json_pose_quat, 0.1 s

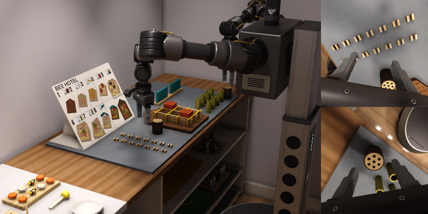R 361 -363 864, 0 0 -100, -75 66 0, 68. L 476 353 884, 0 0 -100, 83 -56 0, 68. Base. Camera -487 1998 1681, 44 -82 -36, -88 -47 0
{"right": {"position": [0.361, -0.363, 0.864], "rotation": [0.001, 0.411, -0.912, 0.001], "gripper": 0.068}, "left": {"position": [0.476, 0.353, 0.884], "rotation": [0.001, 0.883, 0.469, 0.001], "gripper": 0.068}, "base": [0.000, 0.000, 0.000]}

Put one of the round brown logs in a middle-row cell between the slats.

{"right": {"position": [0.361, -0.363, 0.861]}}
